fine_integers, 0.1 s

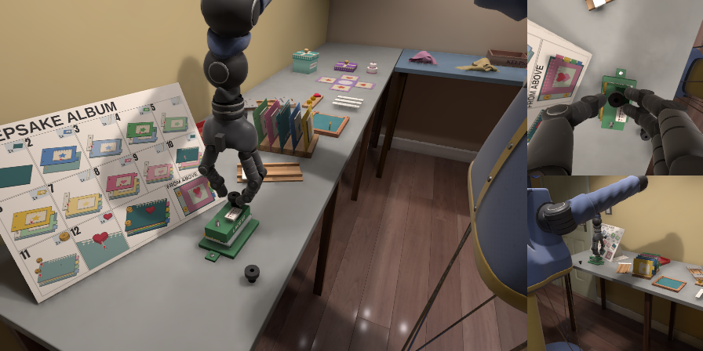R 610 47 95, 0 -1 -100, -100 -10 0, 27, tips 0 -26 177, 15 25 178, -15 24 178. Base. Camera 303 552 509, 36 -77 -54, -90 -43 1
60970,4694,9535,23221,-21031,63,2747,0,-2567,17699,1517,2454,17768,-1517,2407,17788,0,0,0

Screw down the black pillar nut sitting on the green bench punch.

61001,4797,9576,27233,-15525,59,2769,0,-2502,17693,1517,2473,17763,-1517,2394,17786,-6,-3,1
